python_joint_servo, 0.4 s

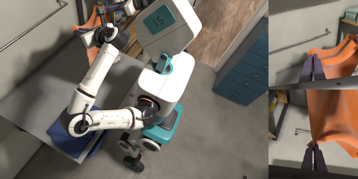R joints 138 33 -72 110 -95 97 71, 438 -82 665, 87 12 -48, -14 99 -1, 6. L joints 131 44 -65 114 -92 91 -123, 439 120 667, 83 -28 -48, -32 -95 0, 6. Torso joints 335. Base. Camera 3 602 1201, 16 -53 -83, -88 -45 12
right.servo_j([2.406, 0.568, -1.264, 1.928, -1.663, 1.685, 1.247])
right.gripper.move(0.006)
left.servo_j([2.283, 0.774, -1.131, 1.983, -1.602, 1.589, -2.150])
left.gripper.move(0.006)
torso.move(0.335)
base.move(0.000, 0.000, 0.000)

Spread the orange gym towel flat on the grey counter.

right.servo_j([2.414, 0.580, -1.221, 1.908, -1.573, 1.709, 1.195])
right.gripper.move(0.007)
left.servo_j([2.304, 0.771, -1.103, 1.956, -1.513, 1.634, -2.186])
left.gripper.move(0.007)
